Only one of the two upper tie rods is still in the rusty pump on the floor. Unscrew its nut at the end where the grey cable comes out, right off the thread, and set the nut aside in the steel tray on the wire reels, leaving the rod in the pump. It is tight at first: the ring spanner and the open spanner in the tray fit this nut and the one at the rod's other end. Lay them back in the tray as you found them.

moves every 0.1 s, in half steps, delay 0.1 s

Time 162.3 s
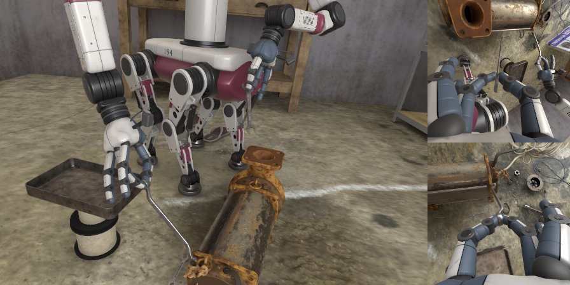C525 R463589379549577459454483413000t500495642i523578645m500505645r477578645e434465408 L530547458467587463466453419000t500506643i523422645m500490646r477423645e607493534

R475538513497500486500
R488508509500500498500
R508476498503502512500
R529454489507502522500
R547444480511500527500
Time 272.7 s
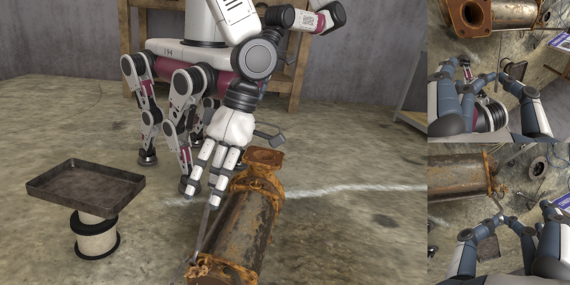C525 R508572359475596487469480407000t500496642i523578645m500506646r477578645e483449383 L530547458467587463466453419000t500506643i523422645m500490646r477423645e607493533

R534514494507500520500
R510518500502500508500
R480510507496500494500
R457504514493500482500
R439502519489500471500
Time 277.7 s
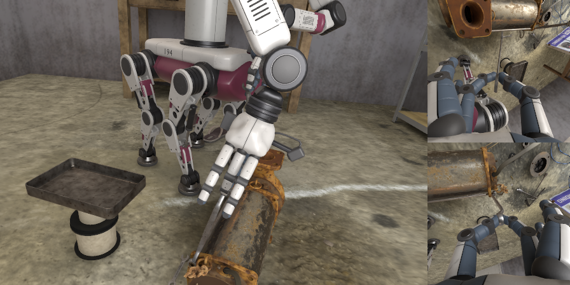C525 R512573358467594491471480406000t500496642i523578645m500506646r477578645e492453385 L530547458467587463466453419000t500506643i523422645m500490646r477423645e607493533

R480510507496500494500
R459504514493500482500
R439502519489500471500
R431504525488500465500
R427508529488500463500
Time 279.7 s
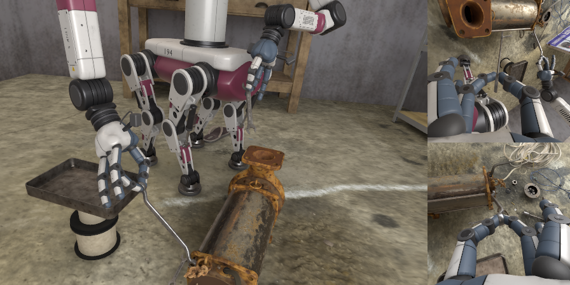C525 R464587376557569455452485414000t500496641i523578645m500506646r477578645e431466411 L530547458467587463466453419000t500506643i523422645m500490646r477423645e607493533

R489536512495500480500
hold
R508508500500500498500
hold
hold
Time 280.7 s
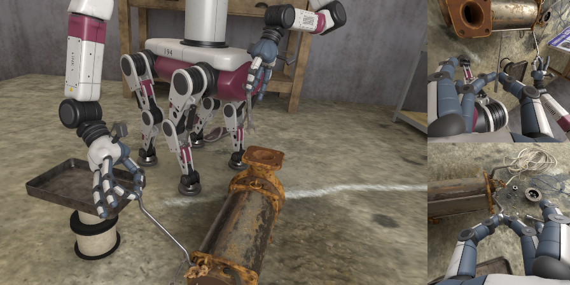C525 R461593377565560452449487415000t500496642i523578645m500506646r477578645e439482421 L530547458467587463466453419000t500506643i523422645m500490646r477423645e607493533

R496496498498502500500
R496498498
R496500500
hold
R498498500498502500500
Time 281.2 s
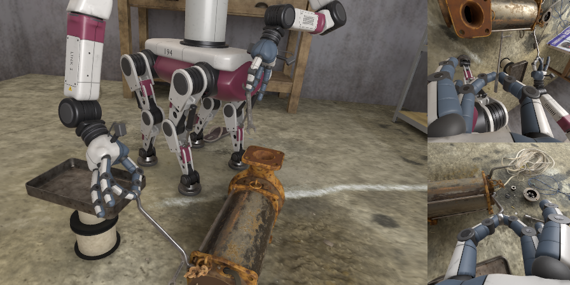C525 R460592376564559451448486415000t500496642i523578645m500506646r477578645e438481421 L530547458467587463466453419000t500506643i523422645m500490646r477423645e607493533

R498498498
hold
R500500500500500500500
hold
hold
R500500500498500500500
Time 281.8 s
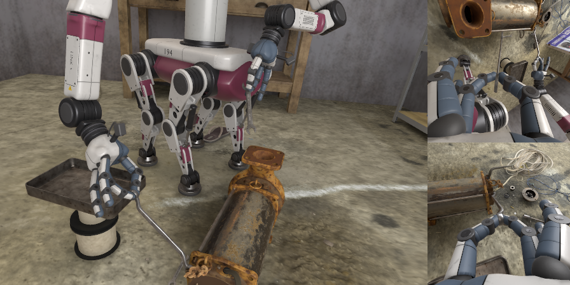C525 R460592376563559450448485416000t500496642i523578645m500506646r477578645e438481421 L530547458467587463466453419000t500506643i523422645m500490646r477423645e607493533

R502500502
R502502504496500502500
R502502506494500502500
R500500508494500502500
R498498510492500502500
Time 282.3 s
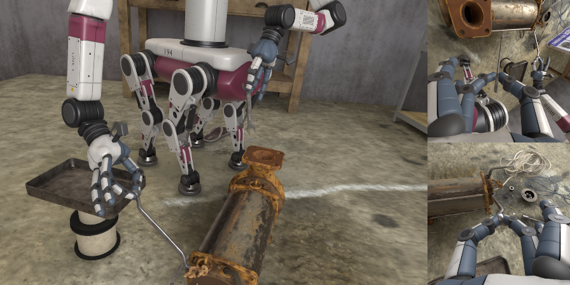C525 R460592377562558448448481417000t500496642i523578645m500506646r477578645e438481422 L530547458467587463466453419000t500506643i523422645m500490646r477423645e607493533

R496494510492500504500
R491490514492500504500
R485484513492500502500
R483482517494500500500
R479478517496498502500
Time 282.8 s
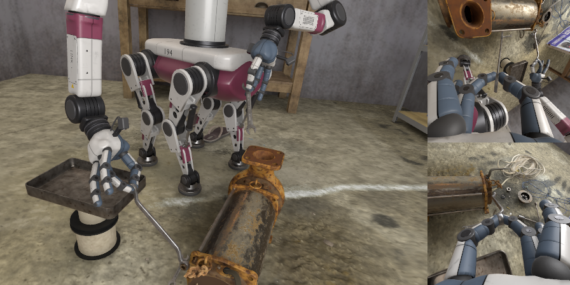C525 R458590380561556444448475418000t500496642i523578645m500506646r477578645e435479422 L530547458467587463466453419000t500506643i523422645m500490646r477423645e607493533

R477476519
R473472521
R471472525
R469470527
R467470530498498500500
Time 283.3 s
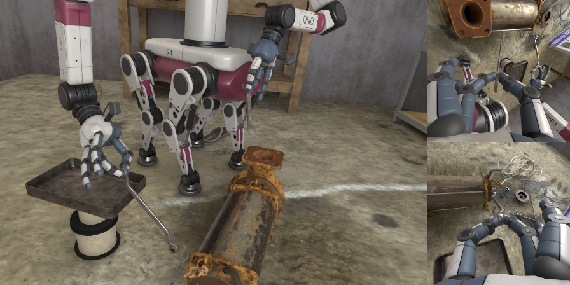C525 R451583386561556444449473418000t500496642i523578645m500506646r477578645e428472421 L530547458467587463466453419000t500506643i523422645m500490646r477423645e607493533

R466470536e474470503
R466470540500498500500e474472503
R466470542e476472505
R466472544500498500500
R464476546500498502500
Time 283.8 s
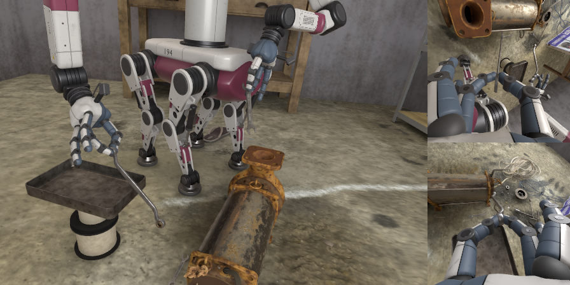C525 R441574397561557445451472417000t500496642i523578645m500506646r477578645e421463421 L530547458467587463466453419000t500506643i523422645m500490646r477423645e607493533

R466478548
R466478550 Lt500475484m500544465
R466480550502498502500
R466482550
R468486549500500502500
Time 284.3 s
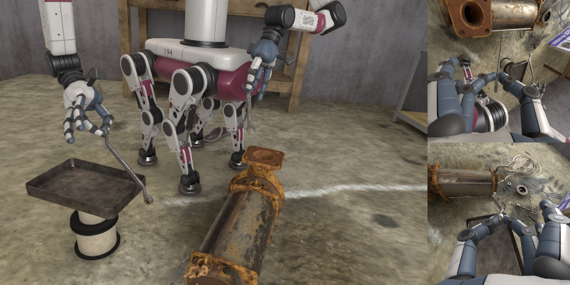C525 R433569409560559446452472417000t500496642i523578645m500506646r477578645e418460422 L530547458467587463466453419000t500506643i523422645m500490646r477423645e607493533

R470488549500500502500
R470490545e487496519
R470492541502498502500e487498519
R470494539502498504500e489500518
R472496533
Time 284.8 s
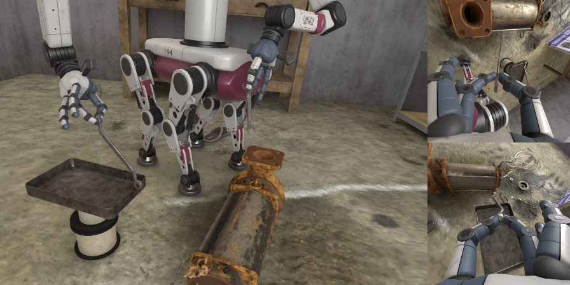C525 R425567421559561447454472416000t500496642i523578645m500506646r477578645e415460426 L530547458467587463466453419000t500506643i523422645m500490646r477423645e607493533

R475498531500500504500
R477500525
R477500523500500502500
R479502517502500502500
R481502513502500504500
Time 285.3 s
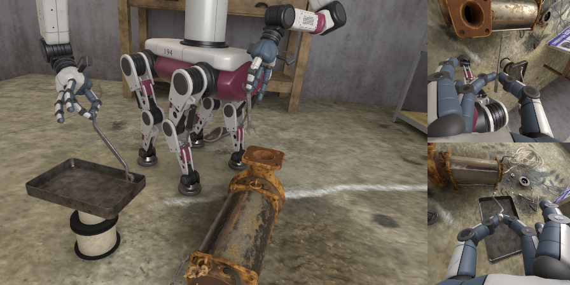C525 R418566428557563448455471416000t500496642i523578645m500506646r477578645e413461430 L530547458467587463466453419000t500506643i523422645m500490646r477423645e607493533

R483502511
R486502509500500502500
R488502505
R490502504500500502500
R494502504
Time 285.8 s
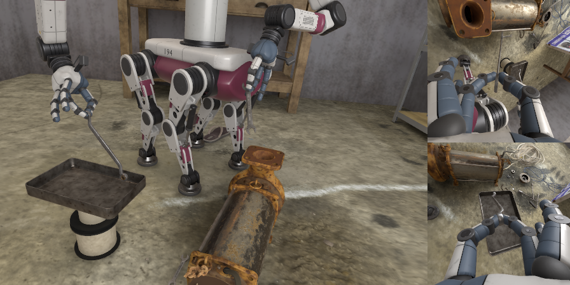C525 R414567430556565448455471415000t500496642i523578645m500506646r477578645e413462432 L530547458467587463466453419000t500506643i523422645m500490646r477423645e607493533

R496502502
hold
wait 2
R502502500
R504504500
R508506498502500502500
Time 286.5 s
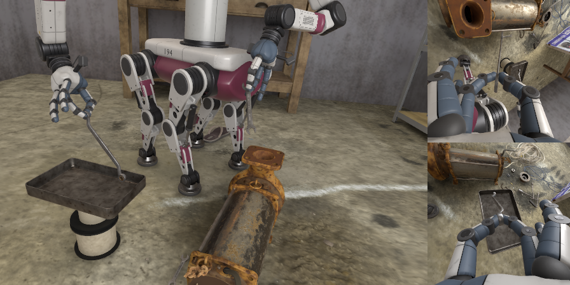C525 R414568431555565448456471415000t500496642i523578645m500506646r477578645e413462433 L530547458467587463466453419000t500506643i523422645m500490646r477423645e607493533

R512506499504500504500
R514508495504502506500
R516510495504502506500
R518508495506500508500
R520508495506500508500
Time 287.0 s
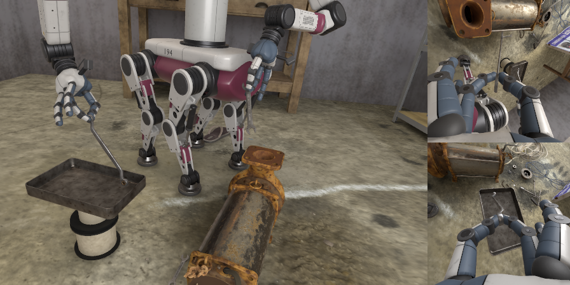C525 R417570430552569450456471415000t500496642i523578645m500506646r477578645e414461430 L530547458467587463466453419000t500506643i523422645m500490646r477423645e607493533

R520506491506500508500
R520502491508502508500
R515496485512500507500
R511490476516500505500
R506486464522500503500
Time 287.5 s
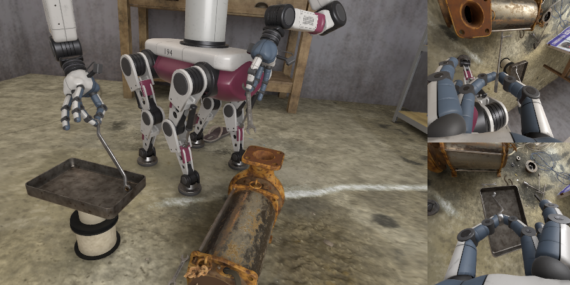C525 R422571427546577456458475413000t500496642i523578645m500506646r477578645e415454421 L530547458467587463466453419000t500506643i523422645m500490646r477423645e607493533

R504484456526500501500
R498486452528498497500
R494488448530498495500
R489494443532500496500
R487498443532500494500
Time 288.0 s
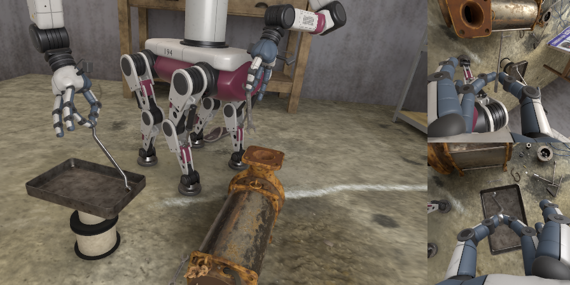C525 R422568415547585476458498409000t500496642i523578645m500506646r477578645e418444411 L530547458467587463466453419000t500506643i523422645m500490646r477423645e607493533

R484502447530500491500e506502494
R484506451528500491500e506516502
R486508459524500493500
R490508465520500493500
R491506476516500497500
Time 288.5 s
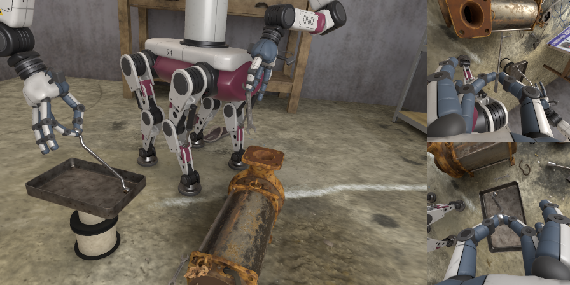C525 R418569403553585498459524412000t500496642i523578645m500506646r477578645e421449410 L530547458467587463466453419000t500506643i523422645m500490646r477423645e607493533

R495504486510502498500
hold
R500502498502500498500
hold
R500500500500500500500
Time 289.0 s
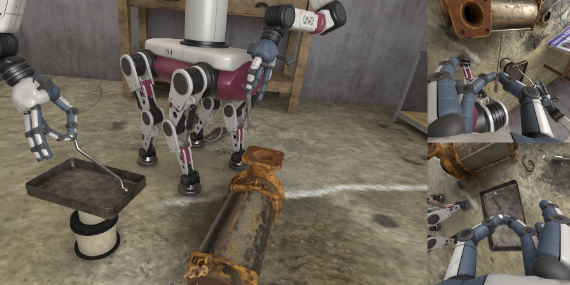C525 R417570400554584504459530414000t500496642i523578645m500506646r477578645e422452411 L530547458467587463466453419000t500506643i523422645m500490646r477423645e607493533

R500498500
hold
hold
R502498502
R502498504
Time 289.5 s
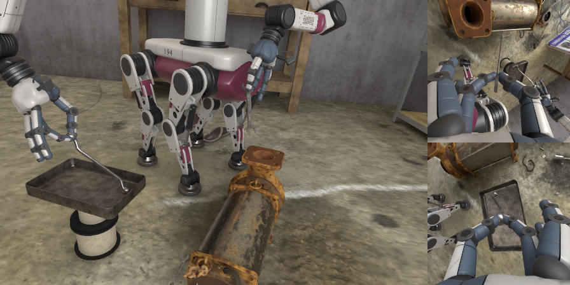C525 R417570400554584504459530414000t500496642i523578645m500506646r477578645e422451411 L530547458467587463466453419000t500506643i523422645m500490646r477423645e607493533

R502496506
R504496510
R503492514
R505488518496500500500
R503480524490500502500
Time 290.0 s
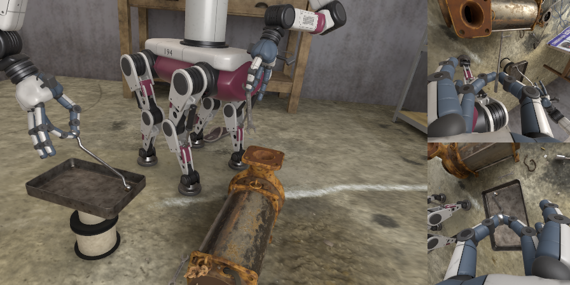C525 R418568403554584503459529413000t500496642i523578645m500506646r477578645e421448410 L530547458467587463466453419000t500506643i523422645m500490646r477423645e607493533

R503474528484500501500
R501474526478498501500
R497480524474496503500
R493490518472494503500
R488498509470492501500
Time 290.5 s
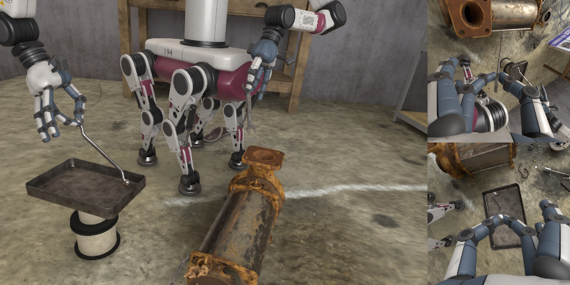C525 R418563409552585489460512409000t500496642i523578645m500506646r477578645e419441409 L530547458467587463466453419000t500506643i523422645m500490646r477423645e607493533

R488504505470490501500
R488506503470488501500
R488512503470488501500
R488518503472490501500e489534531
R494522502482494501500
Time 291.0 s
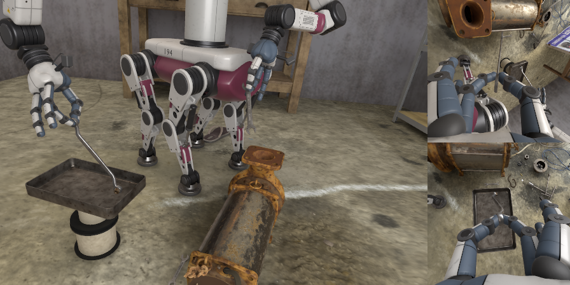C525 R415565410553580471469486406000t500496642i523578645m500506646r477578645e417446413 L530547458467587463466453419000t500506643i523422645m500490646r477423645e607493533

R496526500492498500500
R500524498
R500518502
R500508500
hold
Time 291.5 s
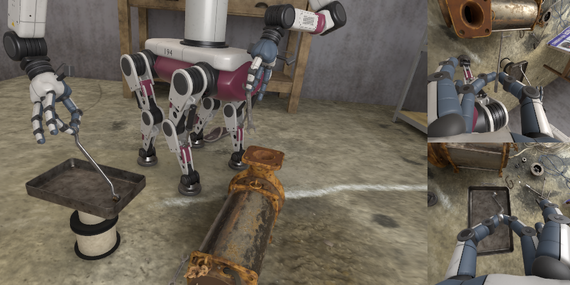C525 R414571410554578468471481406000t500496642i523578645m500506646r477578645e416454419 L530547458467587463466453419000t500506643i523422645m500490646r477423645e607493533

R500500500
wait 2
R494504502500500504500
R486512503500498508500
R476520507501498512500
R468528506503498516500
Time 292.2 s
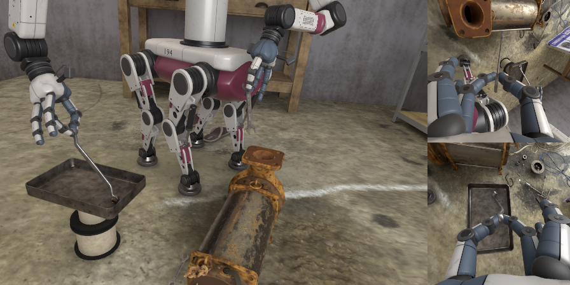C525 R412573410551580468472480406000t500496642i523578645m500506646r477578645e416455419 L530547458467587463466453419000t500506643i523422645m500490646r477423645e607493533

R464538506503496522500
R462546506503496524500
R462550502503496526500
R464554500505496528500
R466556498505498528500
